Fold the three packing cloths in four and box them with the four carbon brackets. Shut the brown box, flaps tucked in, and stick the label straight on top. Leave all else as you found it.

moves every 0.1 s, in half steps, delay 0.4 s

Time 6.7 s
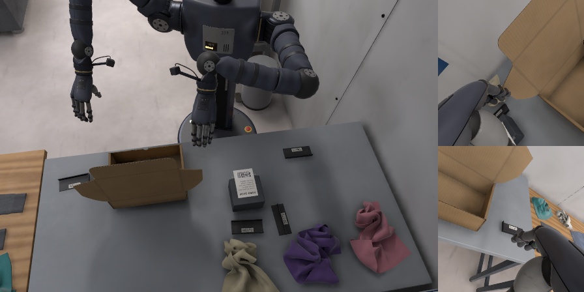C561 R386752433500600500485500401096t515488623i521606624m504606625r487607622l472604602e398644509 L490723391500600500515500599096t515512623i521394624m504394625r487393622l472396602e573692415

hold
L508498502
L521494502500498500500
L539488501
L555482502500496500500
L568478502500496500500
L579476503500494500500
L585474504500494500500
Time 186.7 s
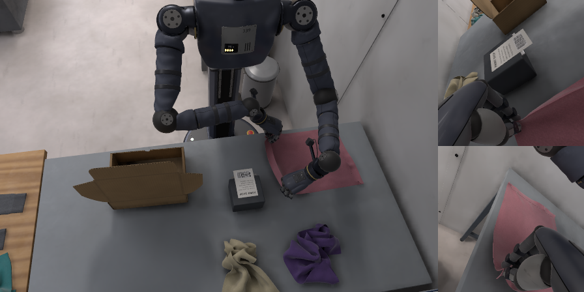C561 R562782423500600495600500497000t513540624i521550626m502548626r488547622l472549609e461729404 L574782363501600497596500527000t515462625i521449626m503454625r487453622l472451609e613745443

R504434495494500499500 L504434495
R505434494493500501500 L504434495498500499500
R505434494493500501500 L503434495496500500500
R505434494494500499500 L501434494495500502500
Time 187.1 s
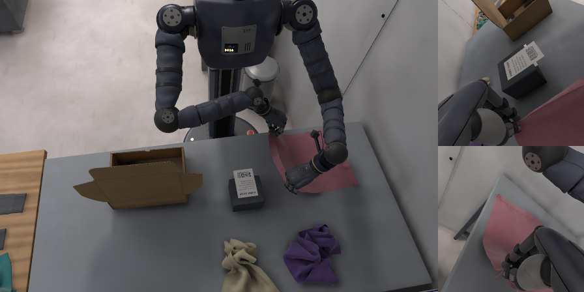C561 R563768422499599489600500497000t513541624i521550626m502548626r488547622l472549609e464721399 L575768362502600495596500527000t515462625i521449626m503454625r487453622l472451609e615741441

R504434493492498498500 L503434495495500502500
R502434492489498495500 L502432492492502503500
R500434491487498491500 L500434491488502505500
R500436491487496491500e494462490 L498434490488502507500
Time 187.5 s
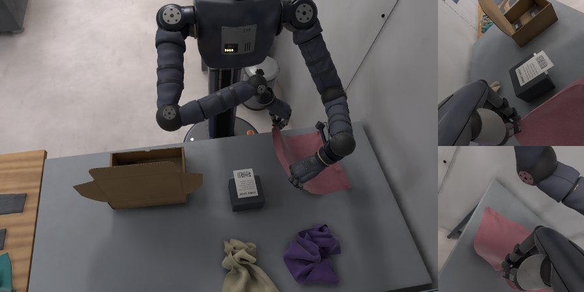C561 R564756421499599485600500497000t513541624i521550626m502548626r488547622l472549609e467713396 L575756361502600493596500528000t515462625i521449626m503454625r487453622l472451609e617737437

R500436491488496492500e497458492 L500434491488502505500
R502434492488496492500e499458493 L499436493490502506500
R500434491487498491500 L499434493490502506500
R500436491487498491500 L498434490488502505500
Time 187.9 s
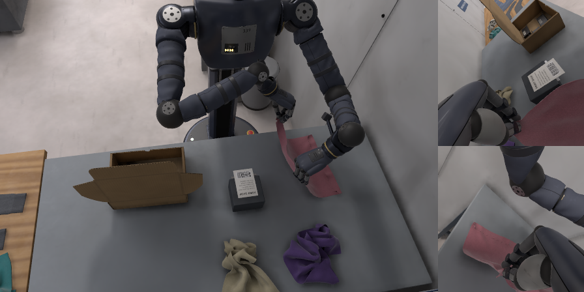C561 R565742419502598478600497498000t513541624i521550626m502548626r488547622l472549609e468706394 L576741359500599487596503527000t516462625i521449626m503454625r487453622l472451609e618732434

R500436491488496492500 L498434490488502505500
R500434491488496492500 L498436490488502507500
R500434491487498491500 L500436491488502507500
R500436491487498491500 L500434491488502505500
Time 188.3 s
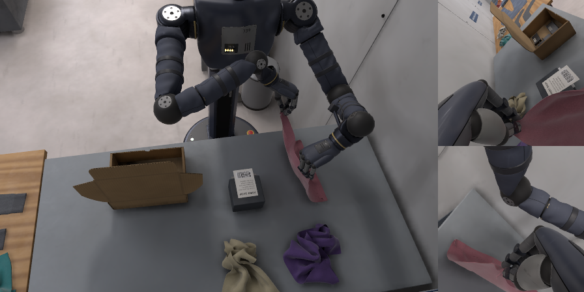C561 R565726416510594468599490501000t513541624i521550626m502548625r488547622l472549609e467697393 L575726357494597478596511525000t516462625i521449626m503454625r487453622l472451609e618727430

R502438492488496492500 L500434491488502505500
R502442492488496492500 L499442493490502506500
R499450493490498493500 L499450493491502505500
R498462495494498495500 L498462495494502504500
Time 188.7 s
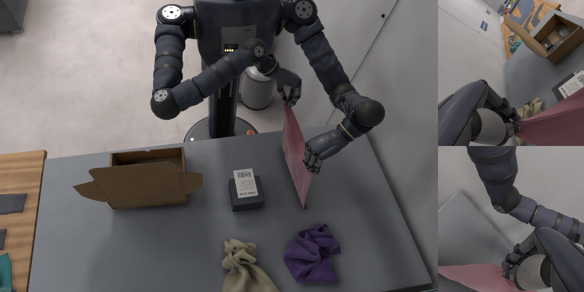C561 R565712414516590460599484505000t513541624i521550626m502548625r488547622l472549609e466690392 L575712354490595470596518522000t516461625i521449626m503454625r487453622l472451609e618722427

R500474496495498497500 L500474496495500502500
R501486498496500498500 L501486498
L500494500499500502500
hold
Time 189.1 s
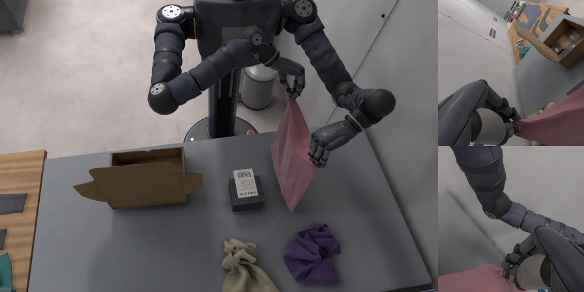C561 R566699412522585453597479508000t513541624i521550626m502548625r488547622l472549609e465684392 L575699352486592463596523519000t516461625i521449626m503454625r487453622l472451609e618716424

R500500500
hold
hold
hold
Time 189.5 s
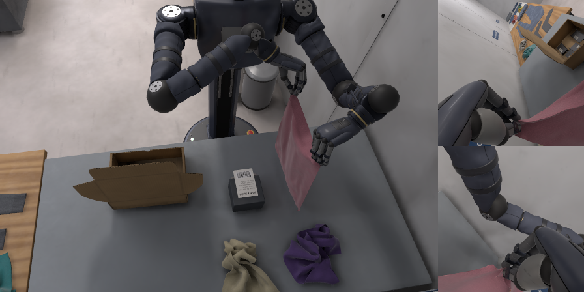C561 R566696411524584451597478509000t513541624i521550626m502548625r488547622l472549609e465682392 L575695352485591461595524518000t516461625i521449626m503454625r487453622l472451609e617714423

hold
hold
hold
L500500500
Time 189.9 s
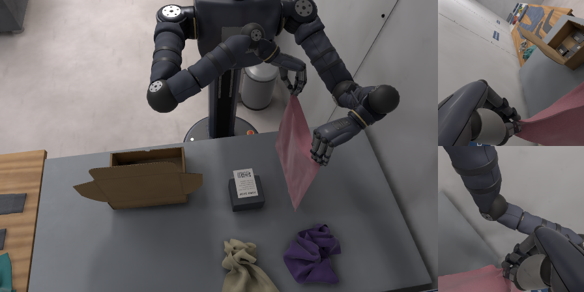C561 R566696411524584451597478509000t513541624i521550626m502548625r488547622l472549609e465682392 L574695352484591461595525518000t516461625i521449626m503454625r487453622l472451609e617714423

hold
hold
hold
hold
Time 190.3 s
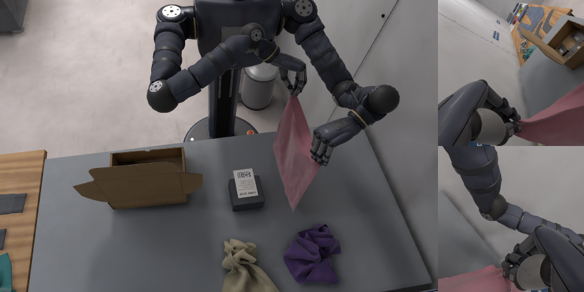C561 R566696411524584451597478509000t513541624i521550626m502548625r488547622l472549609e465682392 L575695352484591461595525518000t516461625i521449626m503454625r487453622l472451609e617714423

hold
hold
hold
hold
